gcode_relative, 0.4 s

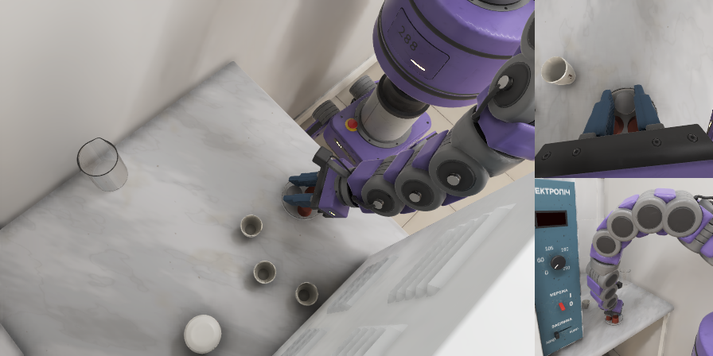R 549 94 882, 38 -52 -77, -81 -59 0, 30. Camera 812 223 1704, -27 -21 -94, -79 60 9

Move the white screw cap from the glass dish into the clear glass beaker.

G91 G1 X14.1 Y-12.5 Z55.5 A-0.2 B-0.4 C0.8 S27.5
